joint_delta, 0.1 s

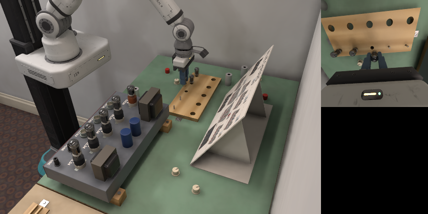R joints -18 42 101 0 37 10, 582 172 79, 0 0 -100, 15 -99 0, 19. Torso joints 534. Base. Camera 1132 -745 795, -47 63 -62, 83 56 -6

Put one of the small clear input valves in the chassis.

R526438534500529474481
